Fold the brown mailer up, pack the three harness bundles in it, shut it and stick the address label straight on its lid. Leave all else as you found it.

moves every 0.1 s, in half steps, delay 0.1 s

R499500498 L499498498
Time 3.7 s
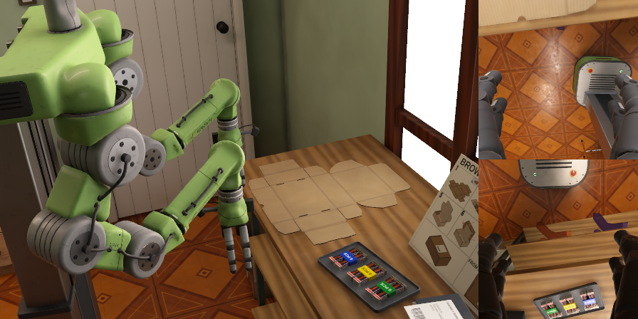C528 R477717552500600500486500599126t518426647i518574647m482574647r482426647e429671493 L475714645500600500514500401126t518574647i518426647m482426647r482574647e420668594

B500502500
R497498499 B500508501
B500515503
B500523504
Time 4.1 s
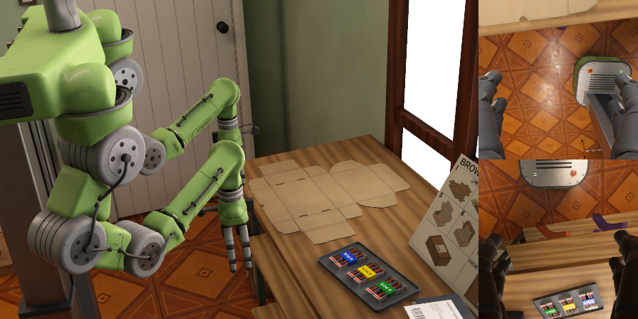C528 R476717554500600500486500599126t518426647i518574647m482574647r482426647e429671497 L475714648500600500514500401126t518574647i518426647m482426647r482574647e419668597

B499531505
B499538507
B499543508
B499548509
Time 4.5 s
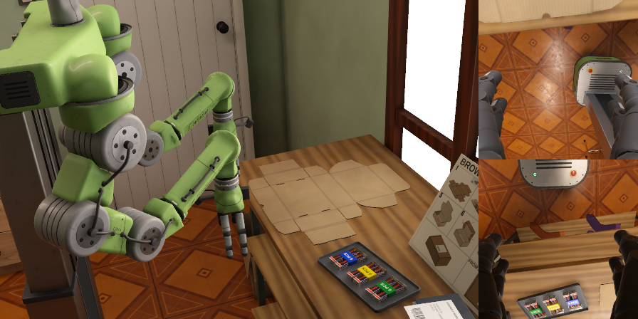C528 R473717572500600500484500599126t518426647i518574647m482574647r482426647e427671512 L470714665500600500516500401126t518574647i518426647m482426647r482574647e416668613

B499553509
B499557510
B498560510
B498562511
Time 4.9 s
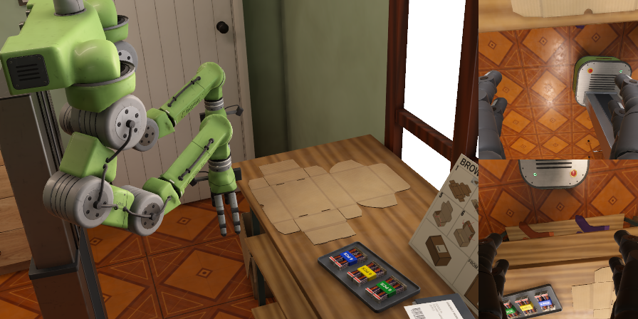C528 R468717597500600500481500598126t518426647i518574647m482574647r482426647e424671537 L462714691500600500519500402126t518574647i518426647m482426647r482574647e409668637

B499563511
B499562511
B498561510
L498498496 B498559510
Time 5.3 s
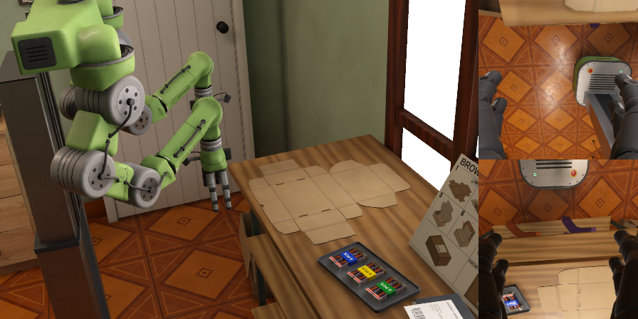C528 R461717627500600500478500598126t518426647i518574647m482574647r482426647e419671564 L452715720500600500522500402126t518574647i518426647m482426647r482574647e401668664

B499557510
B499553510
B499548509
B499542507
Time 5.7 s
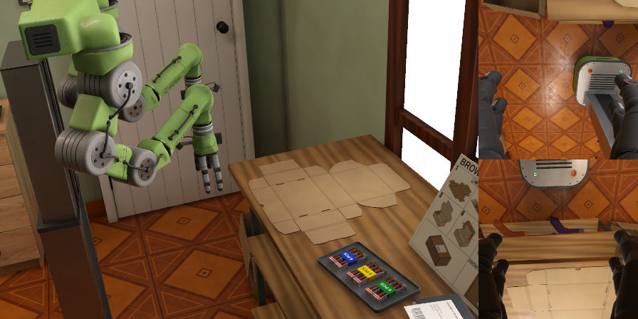C528 R455717651500600500475500597126t518426647i518574647m482574647r482426647e414671588 L443715744500600500525500403126t518574647i518426647m482426647r482574647e394668687

B500536506
B500530505
B500523504
B499515503
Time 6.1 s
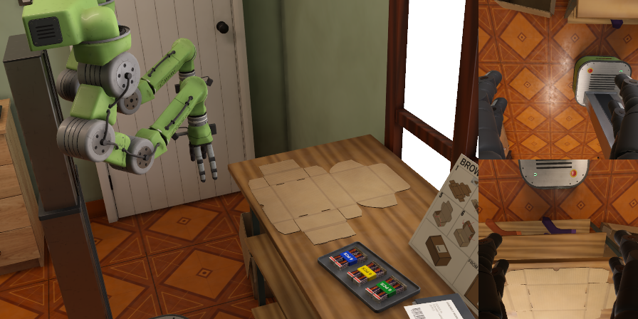C528 R451717665500600500474500596126t518426647i518574647m482574647r482426647e411671601 L438715758500600500526500403126t518574647i518426647m482426647r482574647e389668700

B499507502
hold
hold
hold
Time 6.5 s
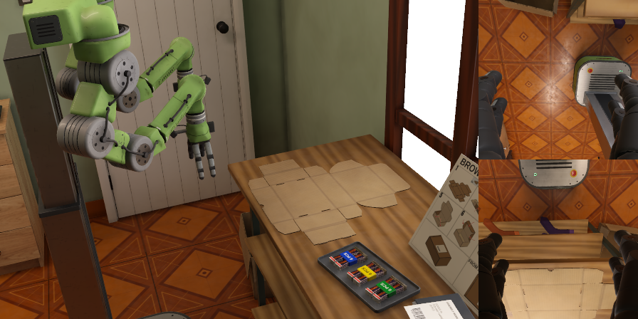C528 R450717667500600500473500596126t518426647i518574647m482574647r482426647e411671603 L436714759500600500526500404126t518574647i518426647m482426647r482574647e388668701

hold
hold
hold
hold
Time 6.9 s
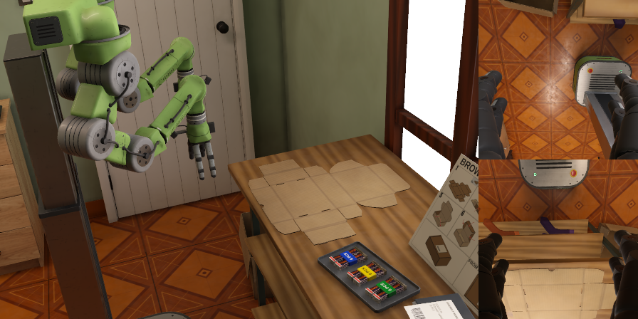C528 R450717667500600500473500596126t518426647i518574647m482574647r482426647e411671603 L437714760500600500526500404126t518574647i518426647m482426647r482574647e389668702

hold
hold
R498500496 L498500496
R499508498e500510500 L499508498e500510500
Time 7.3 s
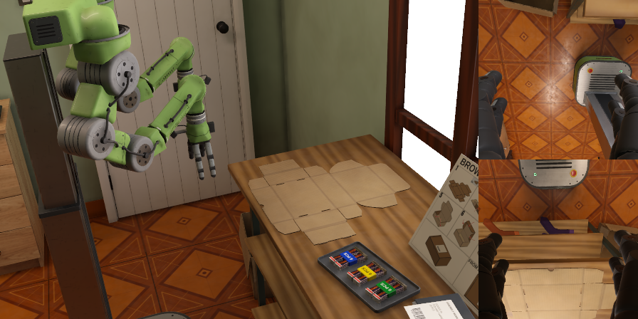C528 R450717667500600500473500596126t518426647i518574647m482574647r482426647e411671603 L436715760500600500526500404126t518574647i518426647m482426647r482574647e389668702

R499522498e500522500 L499520498e500522500
R499534498e500534500 L499534498e500534500
R497546499e500544500 L499544498e500542500
R497552499e500550500 L499552498e500548500
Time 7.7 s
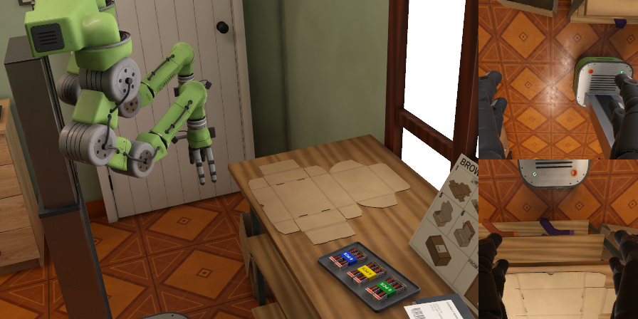C528 R450725667500600500473500596126t518426647i518574647m482574647r482426647e411678603 L437722760500600500527500404126t518574647i518426647m482426647r482574647e389675702

R499550498e500548500 L499548498e500548500
R499546498e500546500 L497544499e500546500
R499542498e500544500 L497542499e500544500
R499544498e500544500 L497544499e500546500
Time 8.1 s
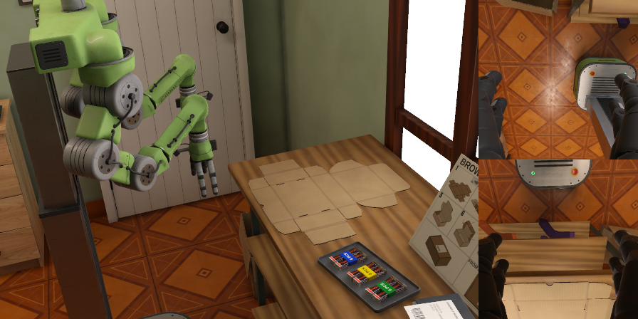C528 R450735667500600500473500596126t518426647i518574647m482574647r482426647e411688603 L437732760500600500527500404126t518574647i518426647m482426647r482574647e389685702

R499544498e500546500 L499544498e500546500
R498546496e500546500 L499544498e500546500
R499542498e500544500 L499540498e500544500
R499542498e500544500 L499540498e500544500
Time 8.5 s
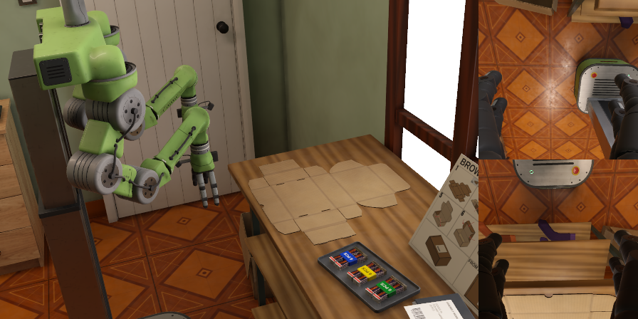C528 R450745667500600500473500596126t518426647i518574647m482574647r482426647e411698603 L437742760500600500527500404126t518574647i518426647m482426647r482574647e389695702

R499540498e500542500 L499540498e500542500
R499534498e500538500 L499534498e500538500
R497522499e501528502 L497522499e500530500
hold
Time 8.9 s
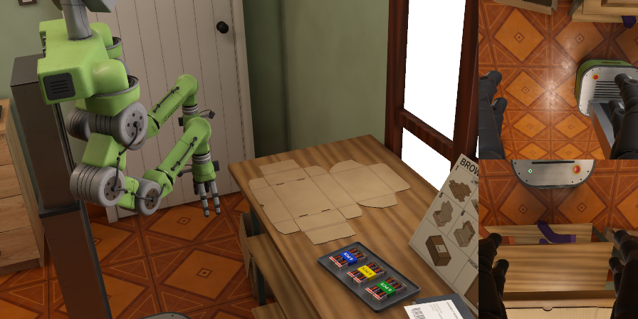C528 R450752667500600500473500596126t518426647i518574647m482574647r482426647e411705603 L436749760500600500526500404126t518574647i518426647m482426647r482574647e389703702

L499500498
hold
hold
R499500498
R501500497
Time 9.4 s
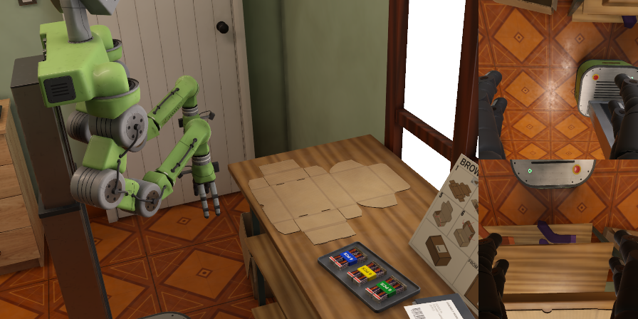C528 R450752667500600500473500596126t518426647i518574647m482574647r482426647e411706603 L437750760500600500526500404126t518574647i518426647m482426647r482574647e389704702

R507500497501498497500
R518502496498496492500
R531502496499492487500
R546502494497490484500
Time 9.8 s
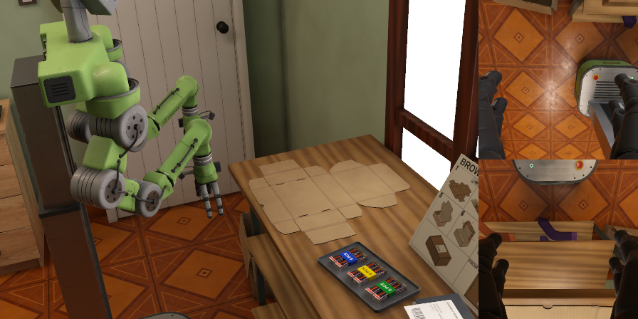C528 R454753667505600499470502595126t518426647i518574647m482574647r482426647e411706603 L437750760500600500526500404126t518574647i518426647m482426647r482574647e389704702

R560500492496488478500
R573498491494484472500
R584496490491480467500
R596490489489476463500
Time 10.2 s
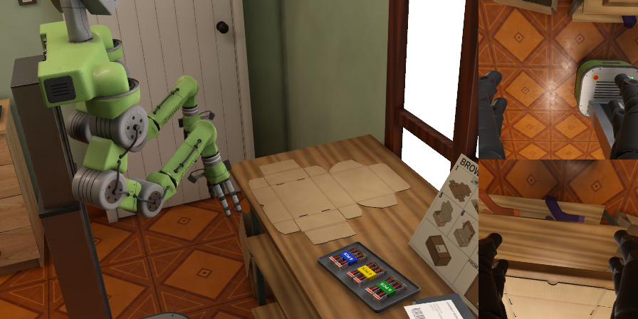C528 R470753665524597496461513591126t518426647i518574647m482574647r482426647e413707605 L437750760500600500526500404126t518574647i518426647m482426647r482574647e389704702

R606482486486474460500
R614472485482472456500
R620462482475468452500
R622452483470466450500
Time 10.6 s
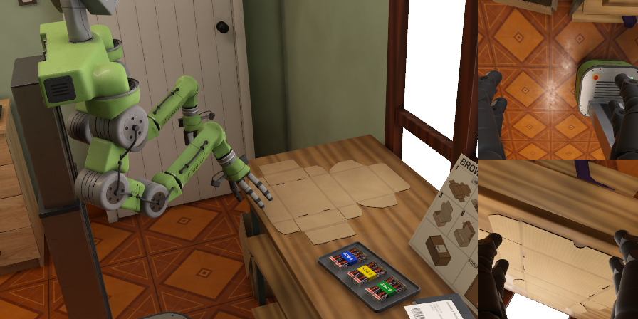C528 R496747662553585492450539578126t518426647i518574647m482574647r482426647e416709608 L437750760500600500526500404126t518574647i518426647m482426647r482574647e389704702

R623440485465464448500
R624430487460462446500
R619420491453462447500
R613410496446462446500
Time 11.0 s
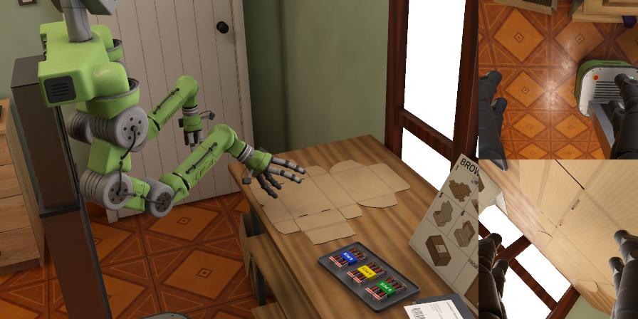C528 R523732659582556489454576547126t518426647i518574647m482574647r482426647e420711611 L437750760500600500526500404126t518574647i518426647m482426647r482574647e389704702

R603402503439460445500
R593400510433460445500
R582400519428462445500
R570406532424462445500
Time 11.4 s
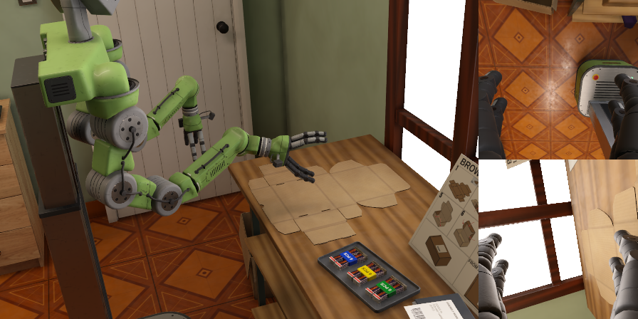C528 R544711662598517497483598493126t518426647i518574647m482574647r482426647e425711613 L437750760500600500526500404126t518574647i518426647m482426647r482574647e389704702

R557414542418464447500
R545428550415464449500
R535444557411466451500
R525464559409466452500
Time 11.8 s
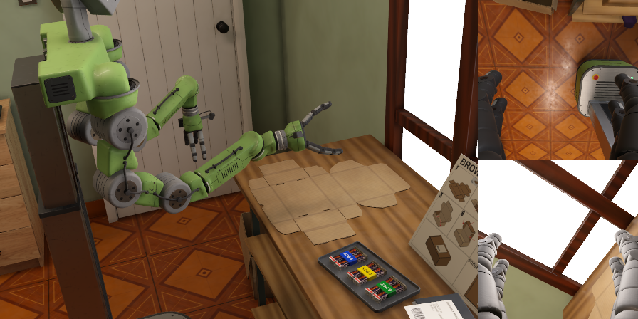C528 R555694673597487522525574437126t518426647i518574647m482574647r482426647e432710615 L437750760500600500526500404126t518574647i518426647m482426647r482574647e389704702

R517484560408466454500
R512506559406466455500
R507522554405466456500
R503538545405466456500
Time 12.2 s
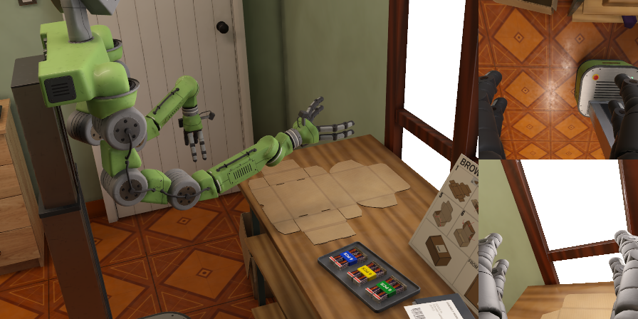C528 R558695687582485556557506418126t518426647i518574647m482574647r482426647e439708615 L437750760500600500526500404126t518574647i518426647m482426647r482574647e389704702

R499544536404464454500
R498550523403464452500
R499556507403462452500
R500562491406462455500
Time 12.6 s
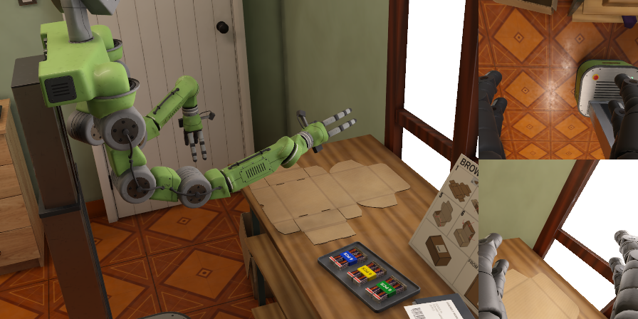C528 R558706693562509578563436456126t518426647i518574647m482574647r482426647e448707615 L437750760500600500526500404126t518574647i518426647m482426647r482574647e389704702

R501564473412460457500
R500566458414460463500
R501562445419460469500
R501560431424460474500
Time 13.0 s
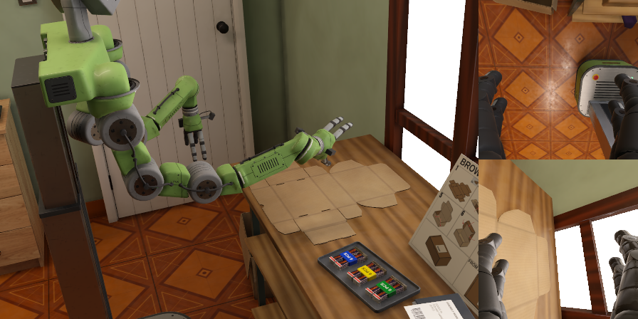C528 R558722685546543577543413523126t518426647i518574647m482574647r482426647e456702613 L437750760500600500526500404126t518574647i518426647m482426647r482574647e388704702

R500554423430462477500
R498544424434462482500
R497532427438462485500
R496518434445462486500
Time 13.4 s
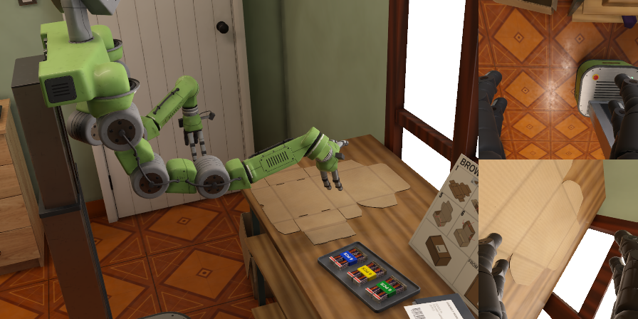C528 R558733668535572560517432571126t518426647i518574647m482574647r482426647e461697612 L437750760500600500526500404126t518574647i518426647m482426647r482574647e388704702

R495506441450462488500
R493494452455464488500
R494488463460468490500
R494486472467472491500
